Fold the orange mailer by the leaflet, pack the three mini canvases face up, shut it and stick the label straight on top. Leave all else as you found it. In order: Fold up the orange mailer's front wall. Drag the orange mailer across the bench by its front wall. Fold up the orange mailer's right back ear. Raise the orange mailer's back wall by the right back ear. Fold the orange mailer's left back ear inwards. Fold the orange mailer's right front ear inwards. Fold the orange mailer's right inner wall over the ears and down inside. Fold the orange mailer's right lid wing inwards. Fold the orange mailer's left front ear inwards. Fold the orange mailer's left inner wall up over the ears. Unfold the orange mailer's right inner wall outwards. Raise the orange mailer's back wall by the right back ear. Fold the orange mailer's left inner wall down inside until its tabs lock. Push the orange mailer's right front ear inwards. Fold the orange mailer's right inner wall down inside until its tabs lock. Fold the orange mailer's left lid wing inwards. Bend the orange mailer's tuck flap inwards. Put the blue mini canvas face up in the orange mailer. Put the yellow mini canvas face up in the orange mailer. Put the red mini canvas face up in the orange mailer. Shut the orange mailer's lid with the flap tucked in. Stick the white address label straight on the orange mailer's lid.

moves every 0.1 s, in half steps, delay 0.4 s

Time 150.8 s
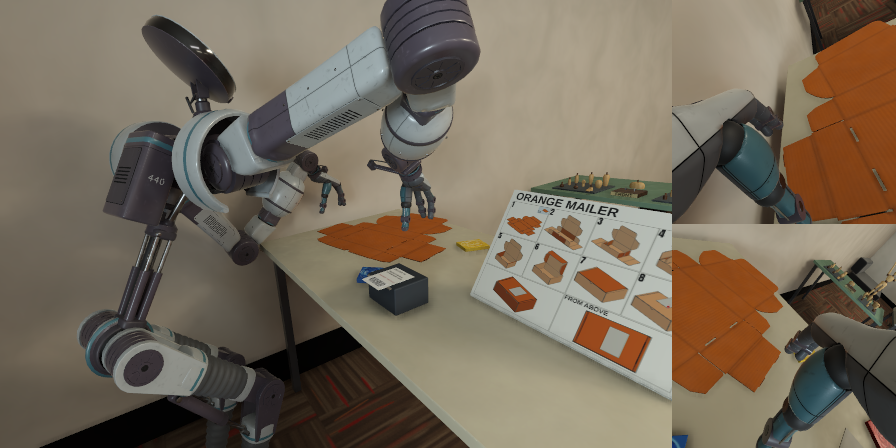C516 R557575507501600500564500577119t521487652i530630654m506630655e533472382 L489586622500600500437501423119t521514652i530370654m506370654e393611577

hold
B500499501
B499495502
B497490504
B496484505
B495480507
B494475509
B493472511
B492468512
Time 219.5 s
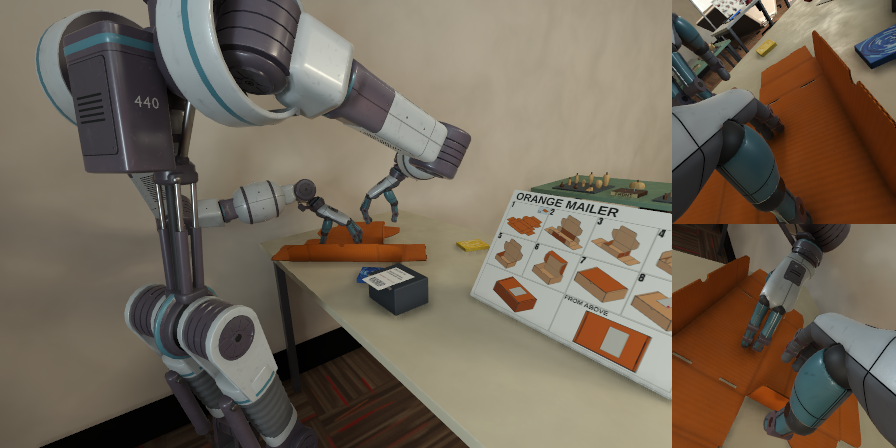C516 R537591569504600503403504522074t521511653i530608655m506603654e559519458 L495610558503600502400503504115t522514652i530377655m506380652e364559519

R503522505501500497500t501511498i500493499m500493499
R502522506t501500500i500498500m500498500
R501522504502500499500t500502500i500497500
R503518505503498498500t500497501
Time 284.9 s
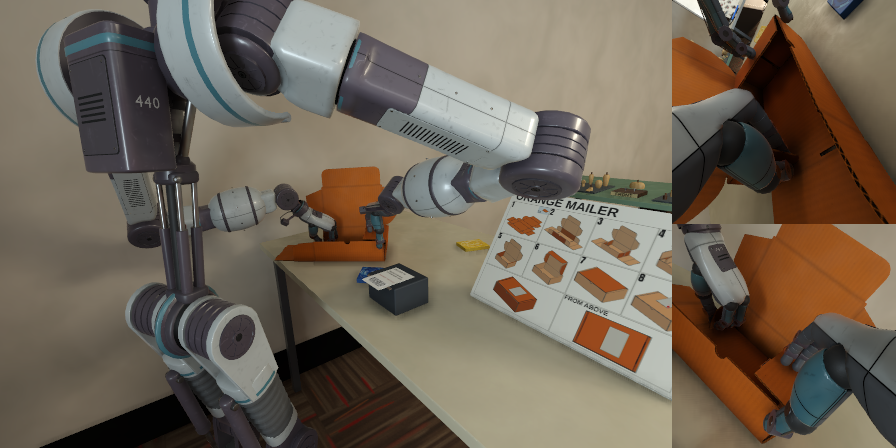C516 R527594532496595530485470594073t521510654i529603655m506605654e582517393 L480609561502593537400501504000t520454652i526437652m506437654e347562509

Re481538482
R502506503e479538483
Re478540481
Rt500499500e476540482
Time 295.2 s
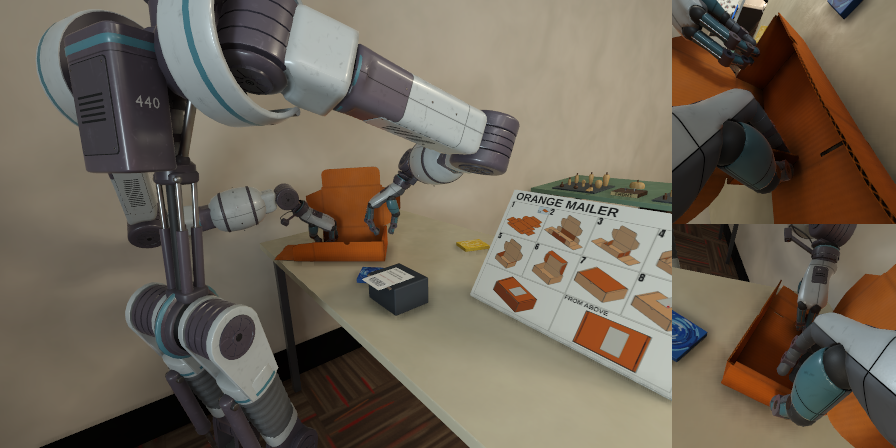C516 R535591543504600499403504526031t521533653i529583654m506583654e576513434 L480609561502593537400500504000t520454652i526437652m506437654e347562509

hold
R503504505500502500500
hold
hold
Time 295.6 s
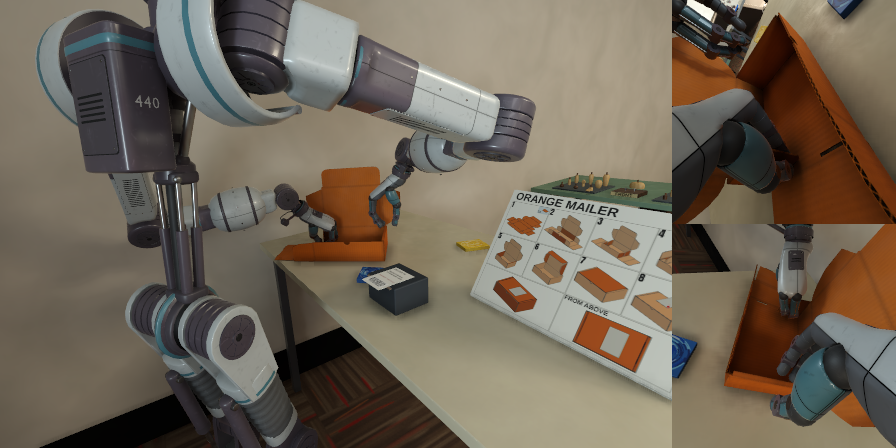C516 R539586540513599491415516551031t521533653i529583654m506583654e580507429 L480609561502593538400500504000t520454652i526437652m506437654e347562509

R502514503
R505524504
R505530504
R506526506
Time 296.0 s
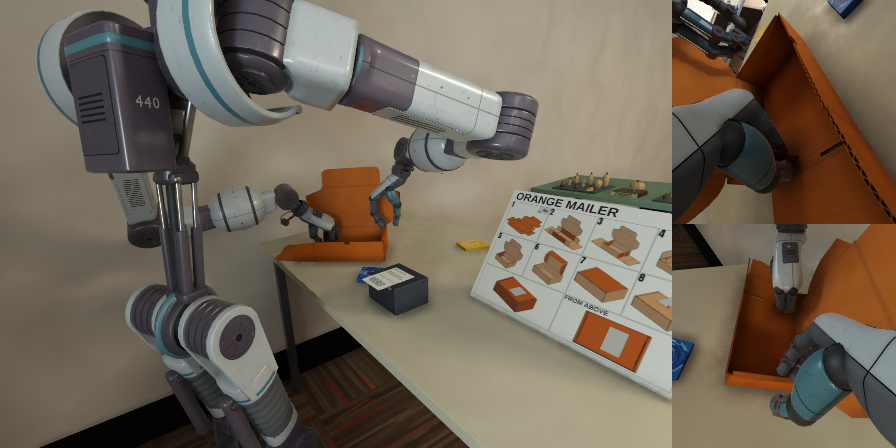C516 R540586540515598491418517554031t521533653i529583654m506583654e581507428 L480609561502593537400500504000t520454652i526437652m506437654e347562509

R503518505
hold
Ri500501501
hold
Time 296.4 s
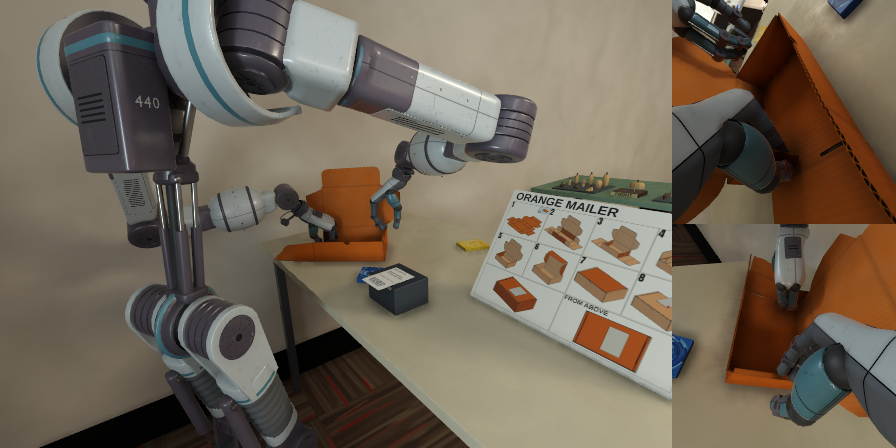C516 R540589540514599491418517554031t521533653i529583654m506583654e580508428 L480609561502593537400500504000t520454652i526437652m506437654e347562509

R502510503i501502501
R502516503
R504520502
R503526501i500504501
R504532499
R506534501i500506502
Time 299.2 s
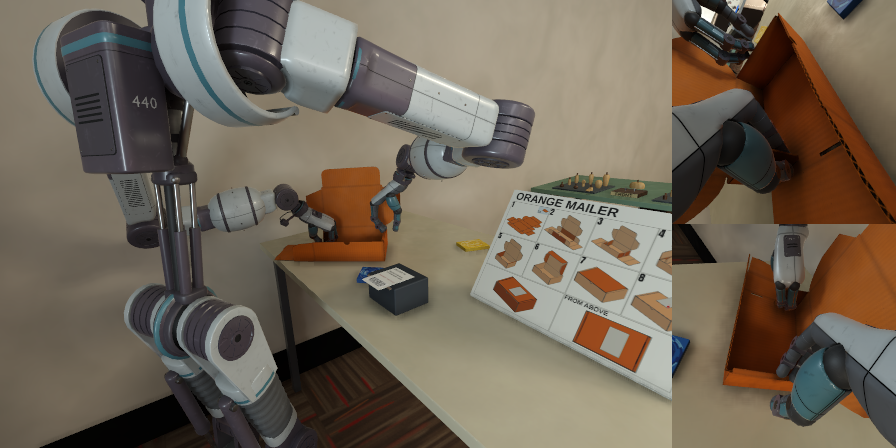C516 R539591541512599493417514555029t521533653i530579653m506583654e579511428 L480609561502593538400501504000t520453652i526436653m506437654e347562509

R502500506496478493500i499481498m500502502
R501504504494474494500i499481497m501497499
R501508504495474496500i500489498m501495498
R501510504496482498500 L496540501
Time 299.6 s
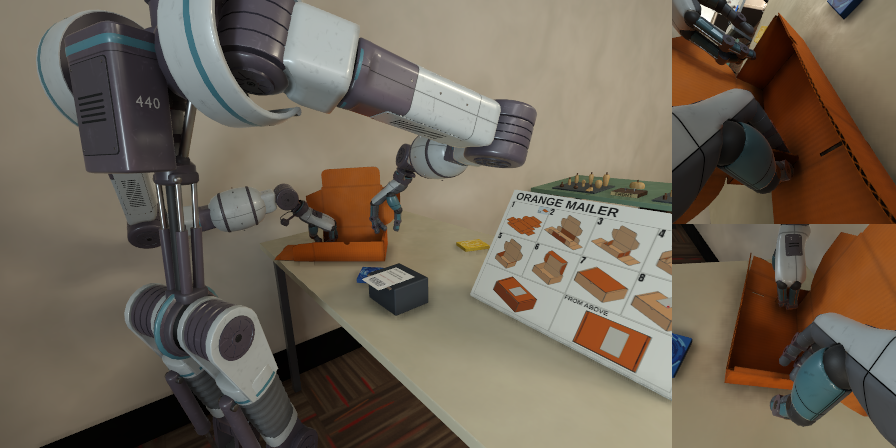C516 R540590540513599491417516554043t521533653i531605657m505586655e580510428 L480609561502593537400501504000t520454652i526437652m506437654e347562509

L496542501
hold
hold
hold
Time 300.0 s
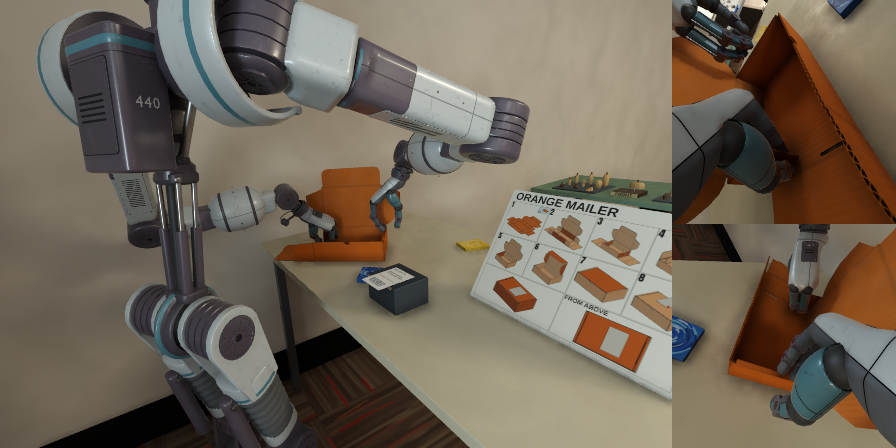C516 R541588541519598492410520539033t521533653i530585654m506586655e579509432 L480609561502593538400500504000t520454652i526437652m506437654e347562509

hold
R501514502
R501516502
hold
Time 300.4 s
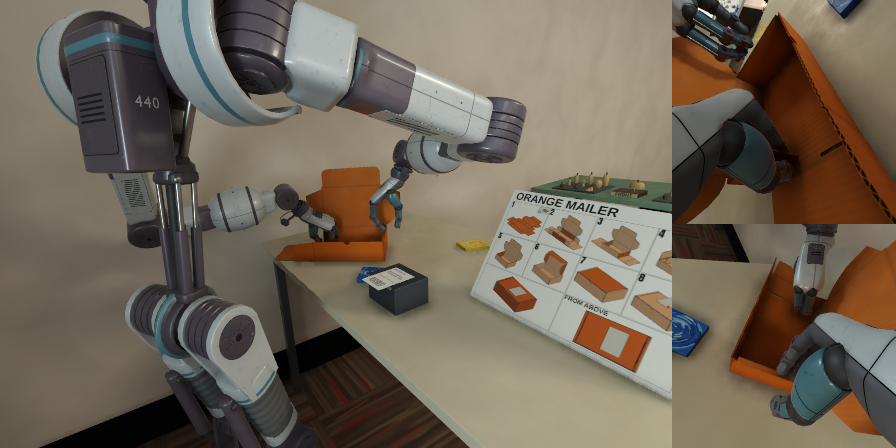C516 R541589541520598492409521536031t521532653i530584654m506584654e578509433 L480609561502593538400501504000t520454652i526437652m506437654e347562509

R499508503
hold
hold
R499512506
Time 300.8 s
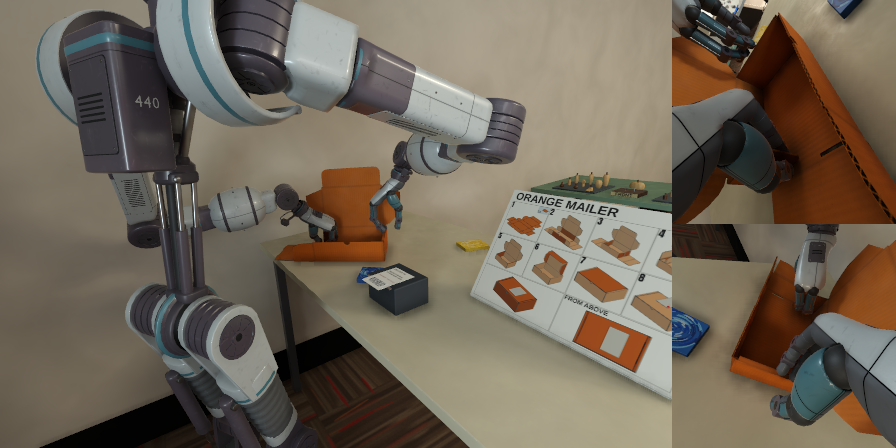C516 R541590541519598492409521536031t521532653i530583654m506584654e578509433 L480609561502593538400501504000t520454652i526437652m506437654e347562509

R497514509
hold
Ri499504501
R501512504i499506502
hold
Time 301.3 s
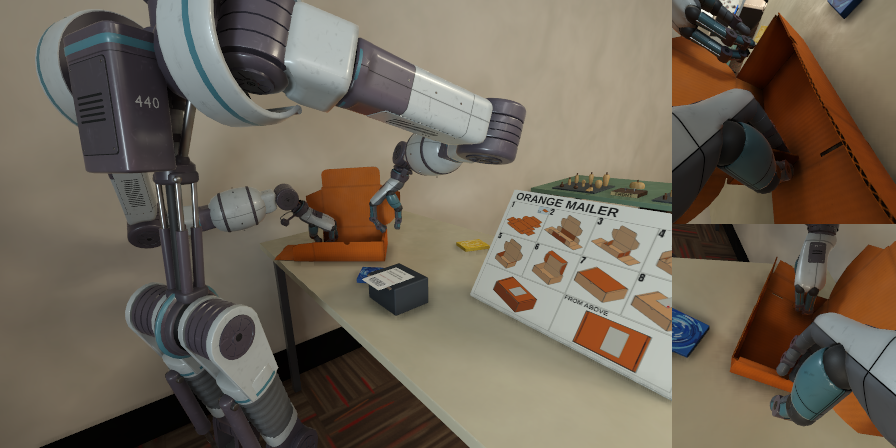C516 R540590541519598492409521536030t521532653i530582654m506584654e578509433 L480609561502593538400501504000t520454652i526437652m506437654e347562509

Ri499508502 L497540502
R503518505i500509502
R503524505i500510502
R503530505i500511503
R505534504i500513503m500501501
R505536504i500515503
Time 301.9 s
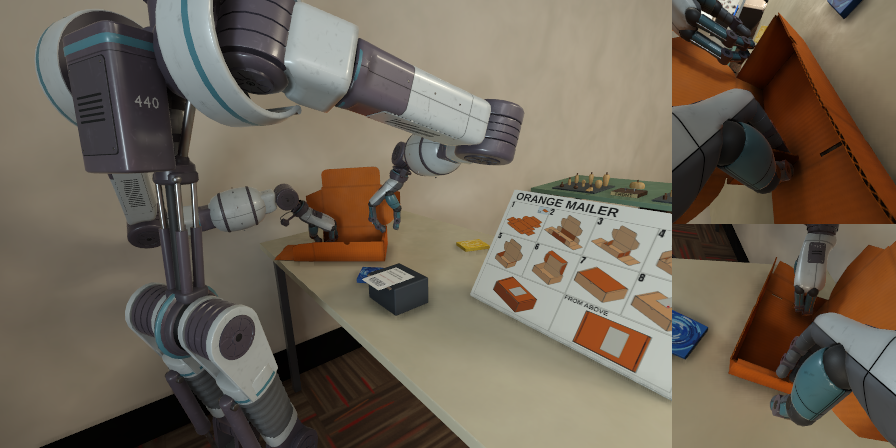C516 R540590541519598492409521536028t521533653i529579654m506583654e577510434 L480609561502593538400501504000t520454652i526437652m506437654e347562509

R507538503i500517504m499504502 L497540502
Ri500519504
Ri500521504m499506503
Ri500523504m499507503
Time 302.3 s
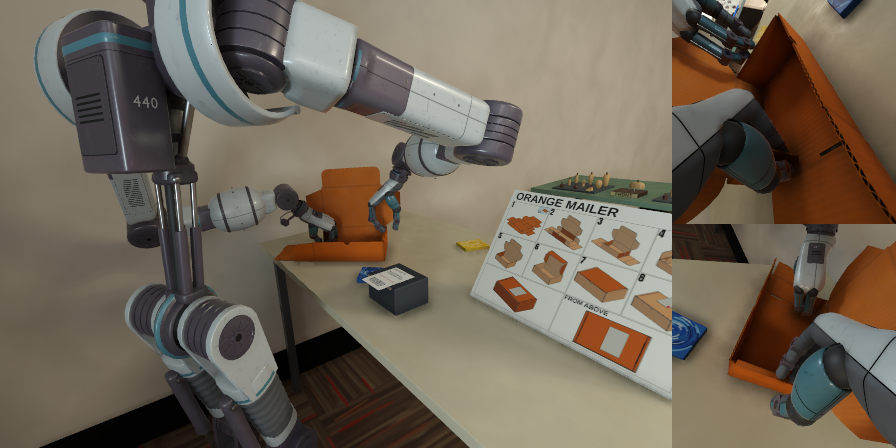C516 R539591542518598492409520536026t521533653i530577653m506581653e577510434 L480609561502593538400501504000t520453652i526436652m506437654e347562509

Ri500525505
R504506507500500500500i500526505m499508504 L498534504
R506498506498500497500i500528505m499509504 L499532506
R503496505498502494500i500527503
R502496506i500493499
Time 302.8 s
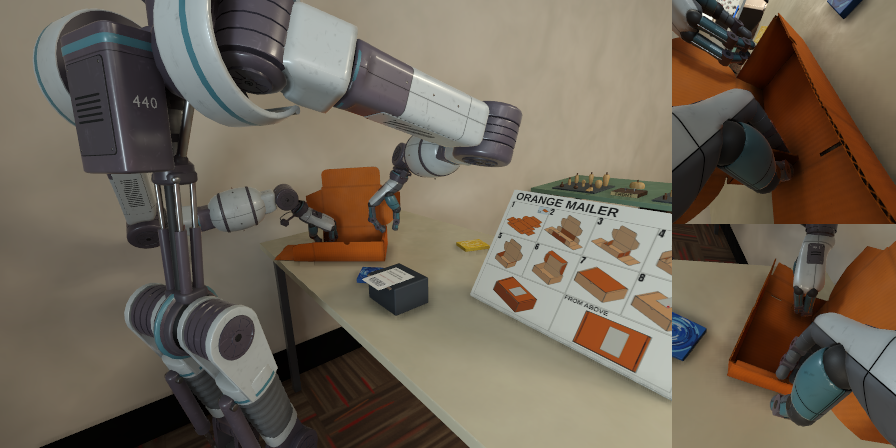C516 R539591542517598492409519536025t521533653i530576652m506580653e577511434 L480609561502593538400501504000t520453652i525436652m506437654e347562509

R496500505i500483498m500505502
R495512503i500483498m501499499
R501520502i500491498m501496498 L496536505
R503520501m500495498 L496538505
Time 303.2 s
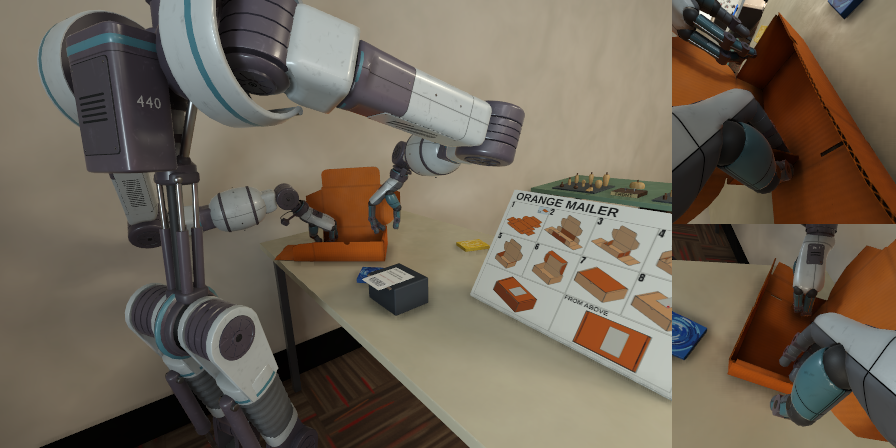C516 R540589542519598492409521536042t521533653i530603657m505586656e578510434 L480609561502593537400500504000t520454652i526437652m506437654e347562509

R502514503
Rm500496499 L496540505
L496542505
Rm500496498
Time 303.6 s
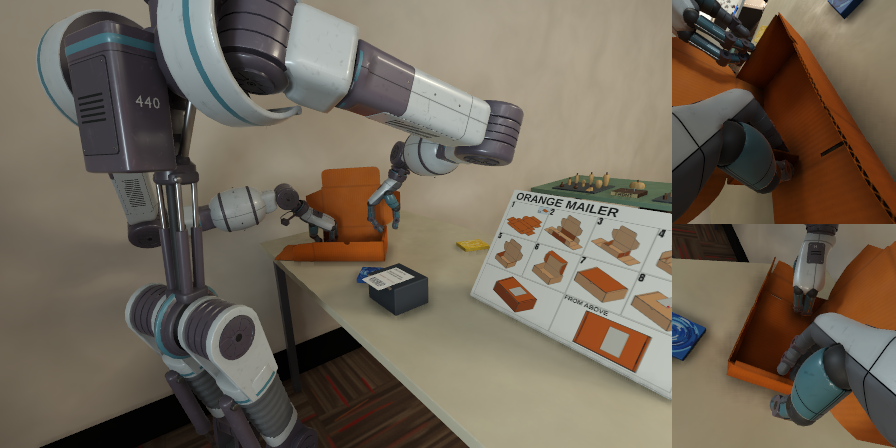C516 R539590542520598492409521536033t521533653i530584655m506587655e577510434 L481609561502593537400500504000t520454652i526437652m506437654e347562509

R504516502
R504522502m500495498
R504526502m500495499 L496542505
R506528501m500496500
R507526503
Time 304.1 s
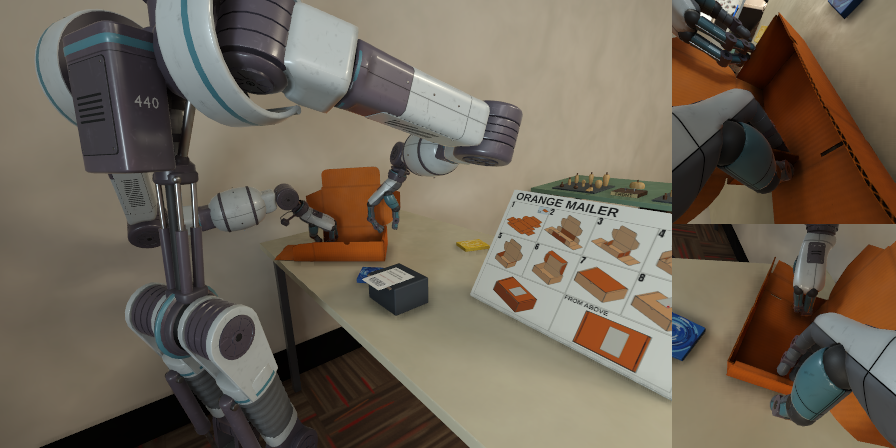C516 R539590542520598492409521536032t521533653i530584654m506586655e577510435 L481609561502593538400501504000t520454652i526437652m506437654e347562509

R508526502
R508524502 L496540505
Rm500496500
hold
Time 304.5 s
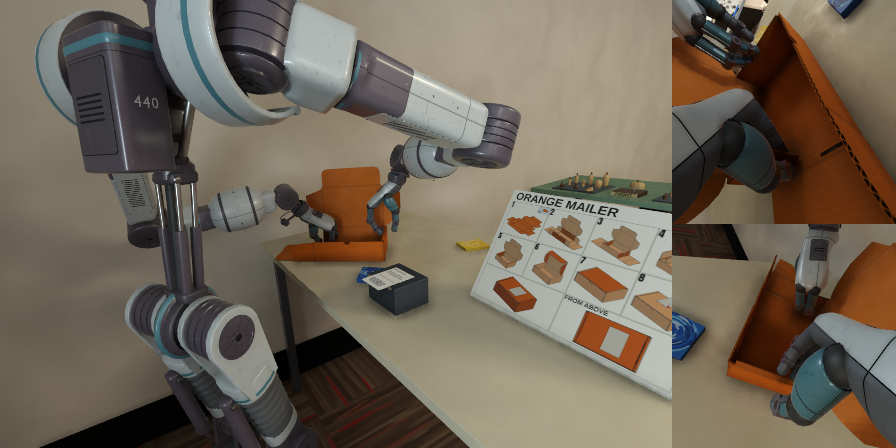C516 R538593542519598492409521536031t521533653i530584654m506584654e576512435 L481609561502593538400501504000t520454652i526437652m506437654e347562509

hold
R502510503m500495500
R496508505
R499492506499498503500
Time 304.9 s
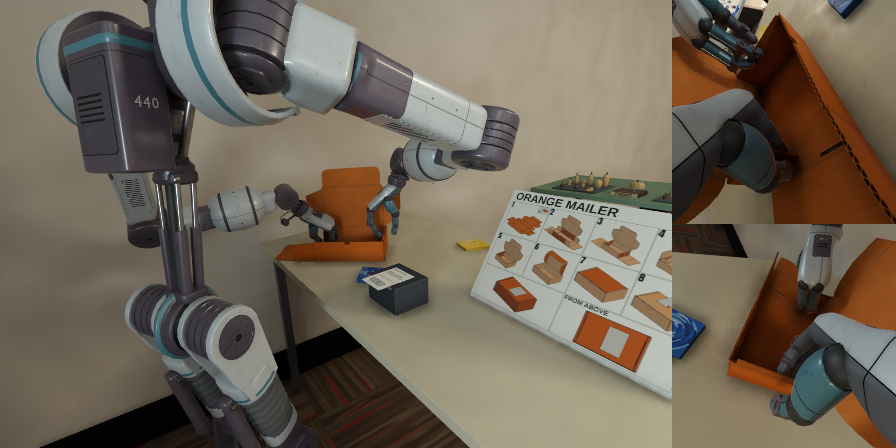C516 R538595542519598492409521536031t521533653i530584654m506585654e576513435 L481609561502593538400501504000t520454652i526437652m506437654e347562509

R505472504501496504500 L496538505
R516464502501496504500
R522472500501496504500
R517488501m500502500
Rm500503500
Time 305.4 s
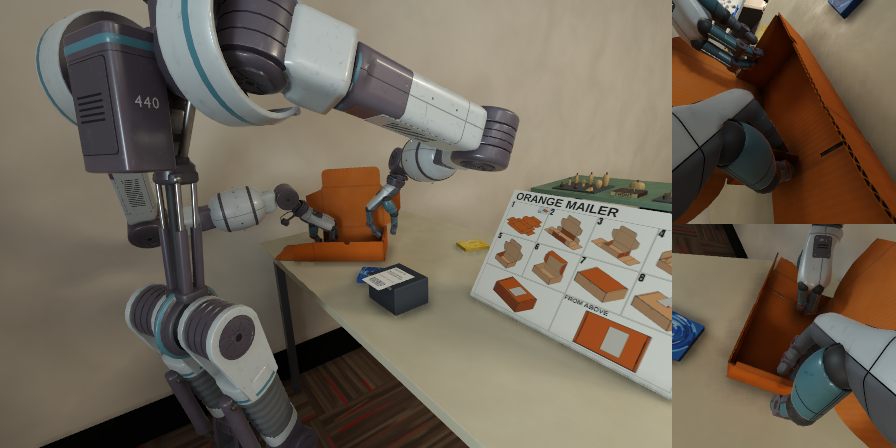C516 R537594542519598492409520536030t521533653i530584654m506582655e576513435 L481609561502593538400501504000t520454652i526437652m506437654e347562509

Rm500503500
Rm500502500
R501508504
R499518506
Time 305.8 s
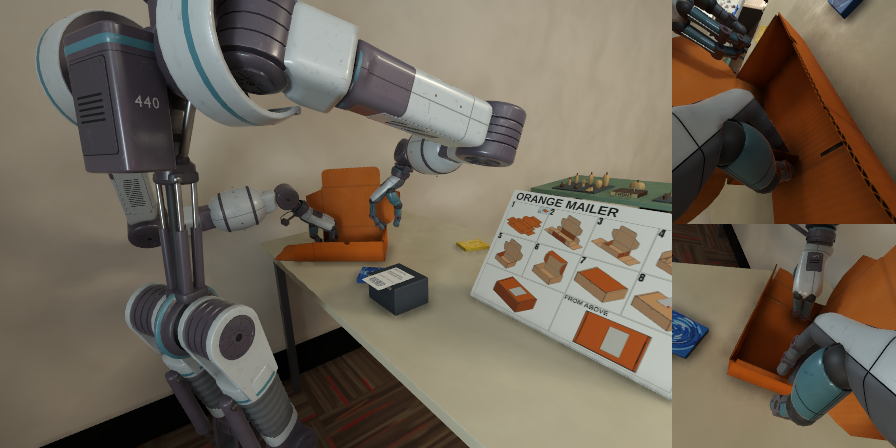C516 R540587541516598494407518533029t521533653i530584654m506580654e578510433 L481609561502593538400500504000t520454652i526437652m506437654e347562509

R496526505
R496524505
R501512504
hold
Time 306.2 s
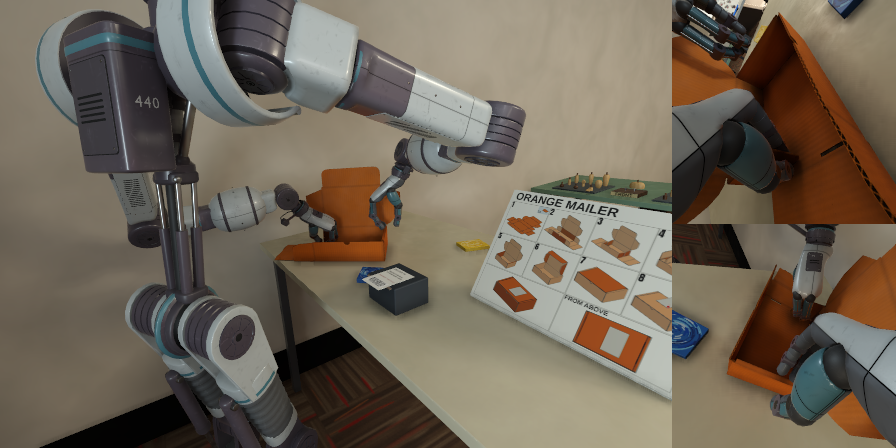C516 R540587542516598494407518533031t521533653i530584654m506584654e577510433 L481609561502593538400500504000t520454652i526437652m506437654e347562509

hold
hold
R505506504m500501501
R507506503
R507506503
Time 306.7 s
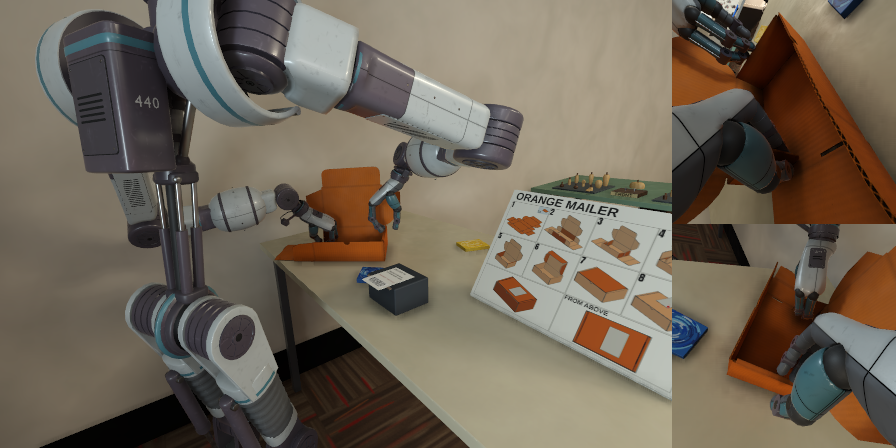C516 R539590542516598494407517533030t521533653i530584654m506583654e577512434 L481609561502593538400500504000t520454652i526437652m506437654e347562509

hold
hold
hold
R503512505m500501500
R503518505
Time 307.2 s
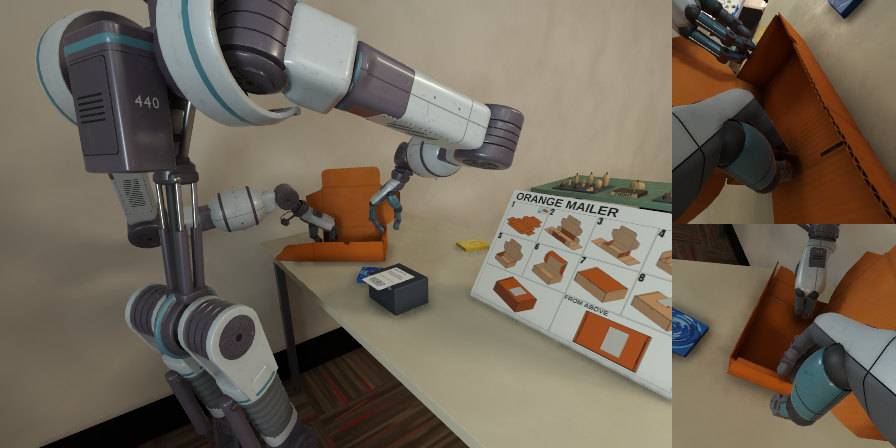C516 R540590542516598494407517533031t521533653i530584654m506584655e577512433 L481609561502593538400500504000t520454652i526437652m506437654e347562509

R502522503
R502526503m500503502
R505530504
R507534503m500506504
R508538502
R510540501m499509506
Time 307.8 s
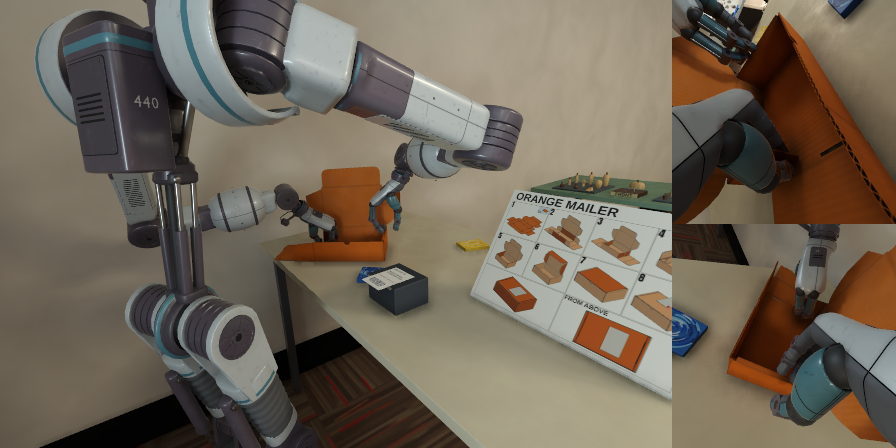C516 R539591542516599495407517533029t521533653i530584654m506581652e576512433 L481609561502593538400501504000t520454652i526437652m506437654e347562509

R512540500
Rm499514509
Rm499516509
Rm499518510
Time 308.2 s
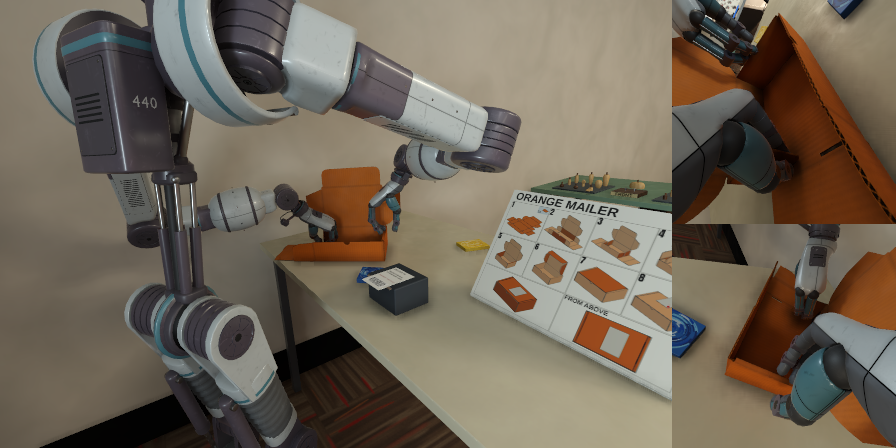C516 R538592542515599496407516533027t521533653i530584654m507577649e576513434 L480609561502593538400501504000t520453652i526436653m506437654e347562509

R514534500m499519511
R514522500m498521511
R512508500m498522511
R508496502m498522509 L499536506
R505488504t500501500i500499500m499509505
R495492508495496496500t500505500i500496500m500497500 L498534504
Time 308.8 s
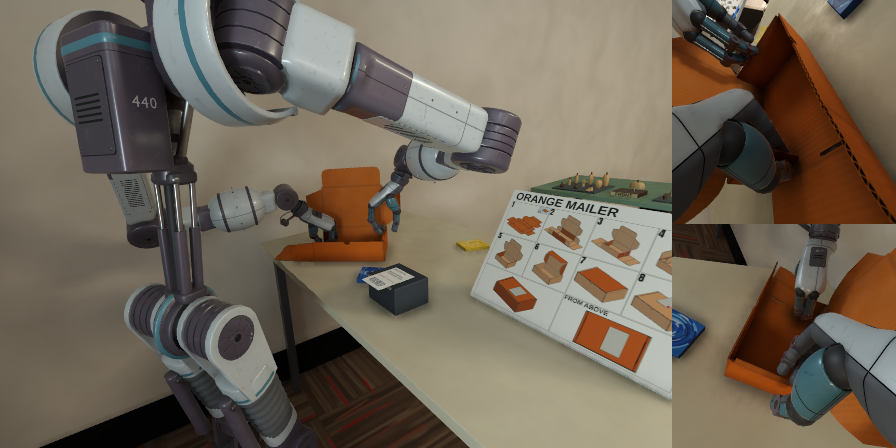C516 R538592542515599496407515533027t521533653i530584654m506577650e576514433 L480609561503593538400501504000t520453652i526436653m506437654e347562509

R489498509495492496500m501489497
R488504510496490498500i500496500m501486496
R493508507496492498500t500503500i500496500m500491498
Rt500503500i500496500m500494499
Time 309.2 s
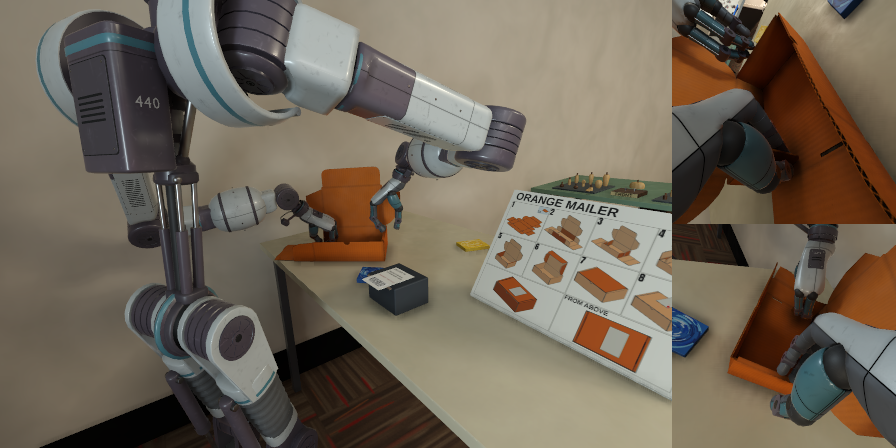C516 R540589541516599495407517534031t521533653i530584654m505586657e577512432 L481609561502593538400500504000t520454652i526437652m506437654e347562509

R498510504t500503500i500496500m500495500 L496536505
R499508503t500503500i500496500m500495500 L496538505
Rt500504500i500496500m500496500 L496540505
Rt500504500i500495500m500495500
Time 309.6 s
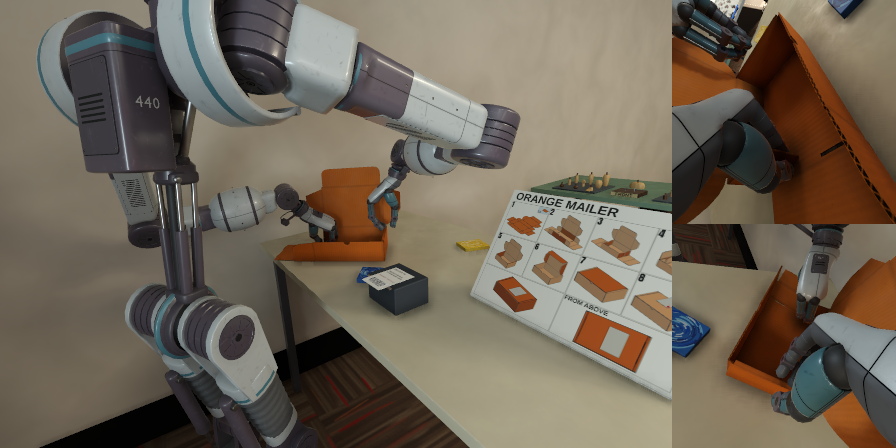C516 R538588542518598494406519528018t521538653i530579654m506574654e576512436 L481609561502593537400500504000t520454652i526437652m506437654e347562509

Rt500504500i500495500
Rt500504500i500495500
Rt500504500i500495500
Rt500504500i500495500
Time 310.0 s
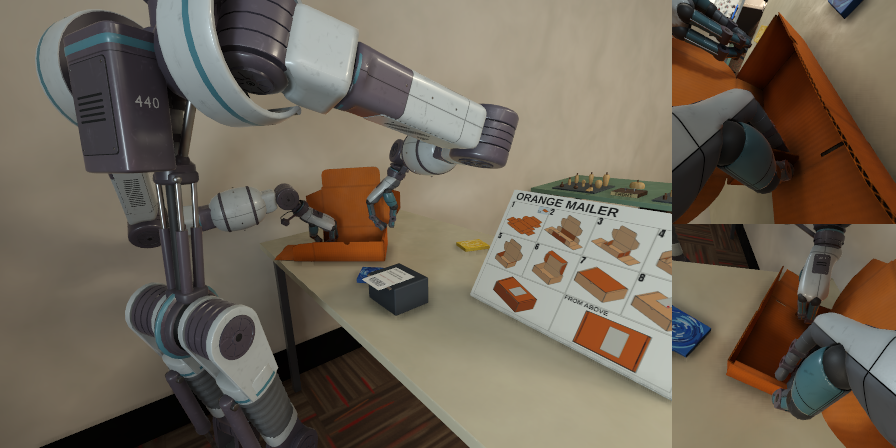C516 R538588543519598493406520527009t521542653i530574655m506568654e576511436 L481609561502593538400500504000t520454652i526437652m506437654e347562509

R501510504t500504500
Ri500499500
Rt500507498i500494498m500498499
Rt502518493i500487495m500494497
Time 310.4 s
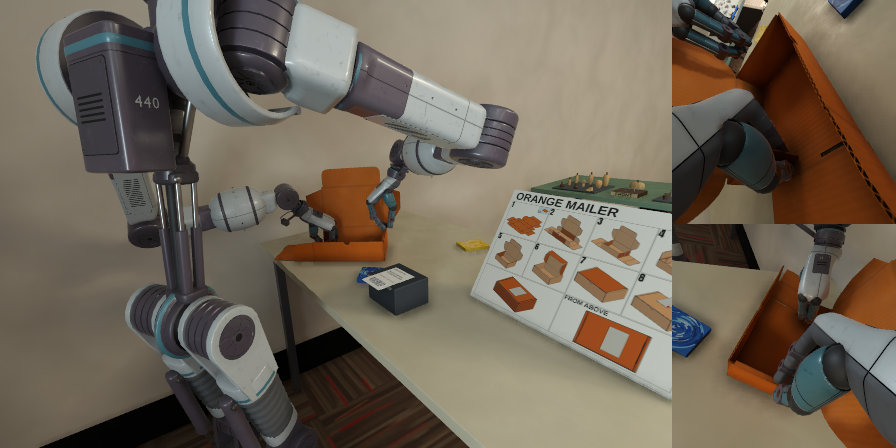C516 R538588542519598493406520527000t522546653i530568655m506564654e576512436 L481609561502593538400500504000t520454652i526437652m506437654e347562509

R502506503t503528487i499480491m501491495
R501508504498496501500t504529486i499479490m501491495
R496510505498490501500m501493496
R494510506500486500500
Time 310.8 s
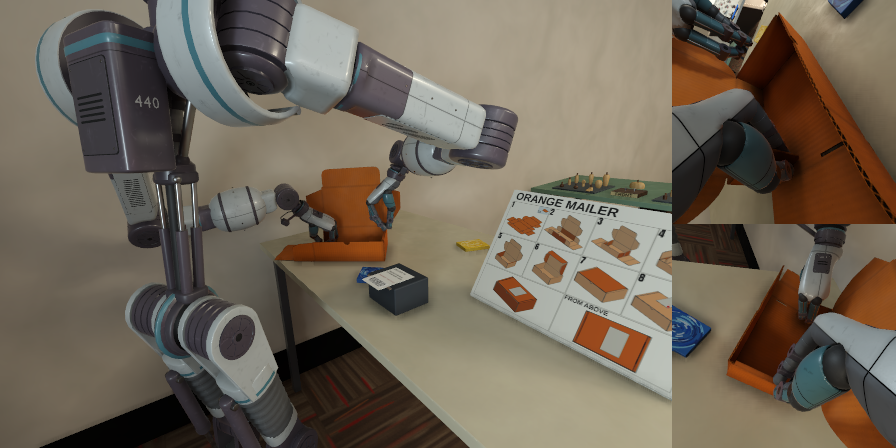C516 R537589542519598493406520527000t522550653i530565655m506564654e575512437 L481609561502593538400500504000t520454652i526437652m506437654e347562509

R493510504500484500500
R496512505500488500500e494496513
R497514507497494499500
R502510506
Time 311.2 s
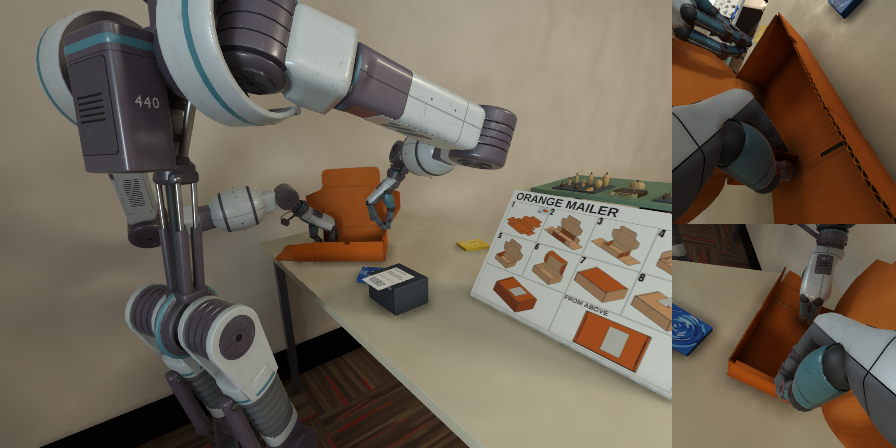C516 R537589542518598494405519524000t520553652i527564654m506560652e575512437 L481609561502593538400500504000t520454652i526437652m506437654e347562509

hold
hold
hold
R501506504 L496538505
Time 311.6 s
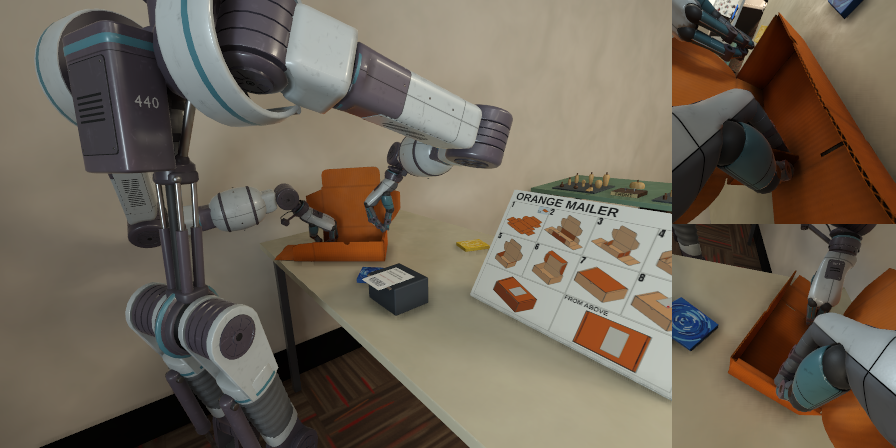C516 R536590543520598496403520516000t520553652i527564654m506560652e574511439 L481609561502593538400500504000t520454652i526437652m506437654e347561509

hold
R501504504
hold
hold
R502504506
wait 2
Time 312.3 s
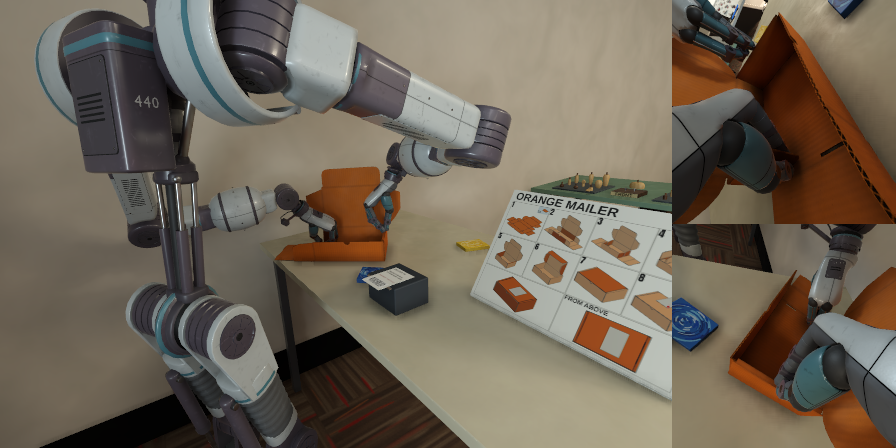C516 R536591543520598495403520516000t520553652i527564654m506560652e574512440 L481609561502593538400500504000t520454652i526437652m506437654e347561509

R498504504
R496504505
hold
R501506504
hold
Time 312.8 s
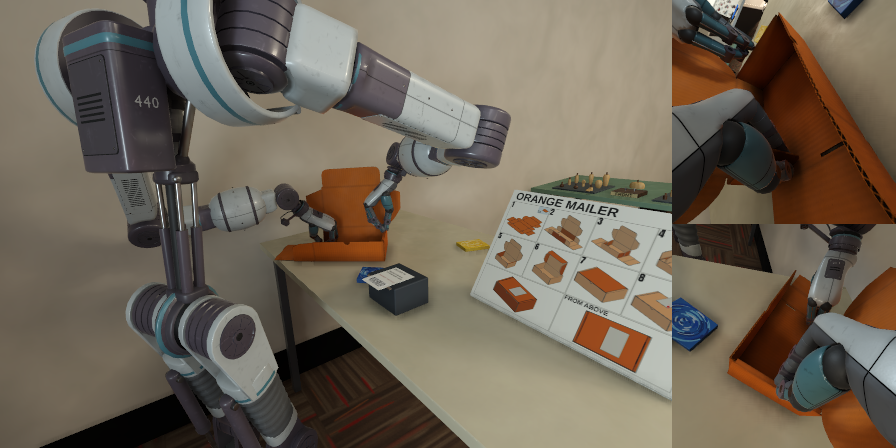C516 R536591543520598495403520516000t520553652i527564654m506560652e574512440 L481609561502593538400500504000t520454652i526437652m506437654e347561509

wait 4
R503504505
hold
hold
hold
R501508504
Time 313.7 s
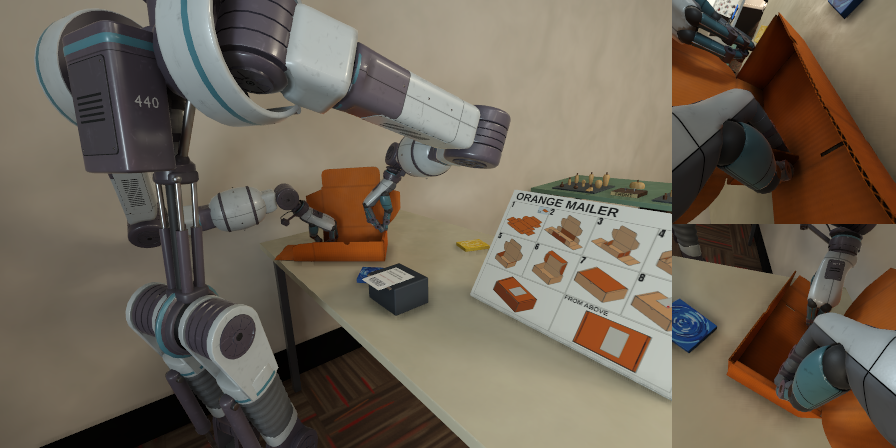C516 R535591543520598495403520516000t520553652i527564654m506560652e573512440 L481609561502593538400500504000t520454652i526437652m506437654e347561509

R501512504
R502518503
R502520503
R502520503
R505526504500500500500t505524490i502481492m500494498
R505530504t504520492i502484493m500496499
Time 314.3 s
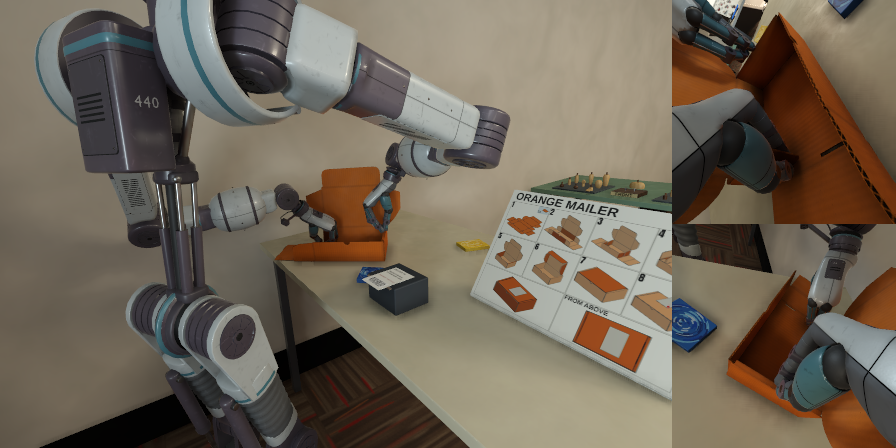C516 R535591543520598495403520516000t520553652i527564654m506560652e573512440 L481609561502593538400500504000t520454652i526437652m506437654e347561509

R507534503t503515494i499488495m500499501
R508536502t501510496i495493497m500502502
Rt501506498i497495498m500504503
Rt500502499i500498499m500505504
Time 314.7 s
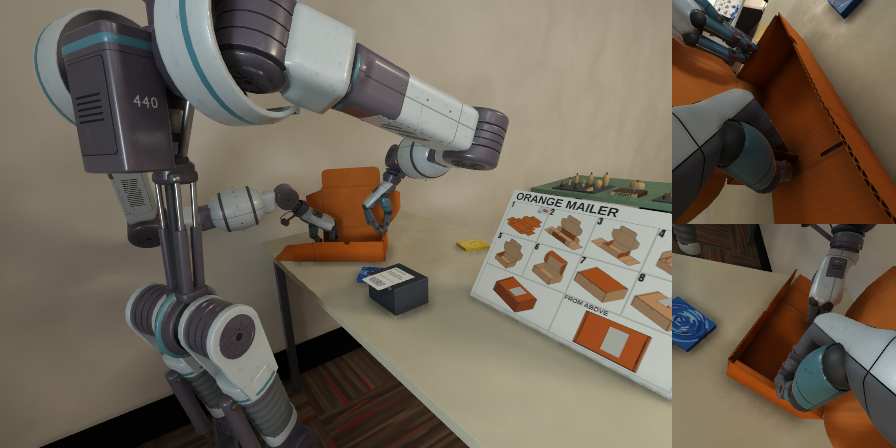C516 R534592543519598496403520516000t521553652i530564654m506558650e573513440 L481609561502593538400501504000t520454652i526437652m506437654e347561509

hold
hold
R509496506498500501500 L502520513501500502500
R511492502
